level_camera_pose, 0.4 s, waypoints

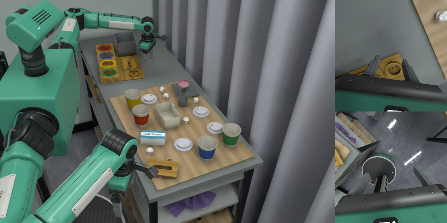R -120 820 621, -1 100 0, -19 0 -98, 110. L -101 970 1673, 0 100 1, -34 1 -94, 56. Base. Camera 1080, 0 63 78, 100 -1 0
R470705405499600500481500402110 L475743668500600501466501406056 B500500500

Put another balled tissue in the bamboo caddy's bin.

L492748634500600500447500415056
